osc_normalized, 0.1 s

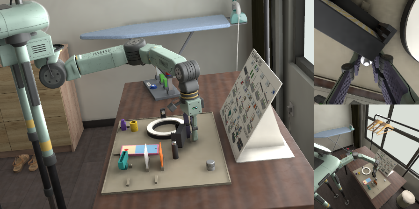R 570 -516 813, 0 -1 -100, 18 98 -1, 21. Base. Camera -131 -1684 1497, 41 83 -38, 87 -48 -11

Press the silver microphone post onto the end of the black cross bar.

[0.000, 0.000, 0.059, 0.000, 0.000, 0.000, 0.78, 0.000, 0.000, 0.000]
